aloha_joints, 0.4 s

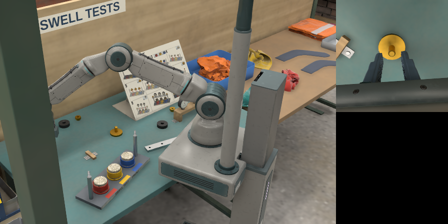R joints -18 61 17 69 -19 53 10, 631 300 900, 0 0 -100, 48 -88 0, 31. Torso joints 602. Base. Camera -439 1325 1967, 39 -76 -53, -88 -47 2
[-0.322, 1.061, 0.303, 1.203, -0.335, 0.923, 0.179, 0.28, 0.602, 0.000, 0.000, 0.000]

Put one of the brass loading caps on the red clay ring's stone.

[-0.329, 1.115, 0.290, 1.190, -0.341, 0.881, 0.183, 0.28, 0.602, 0.000, 0.000, 0.000]
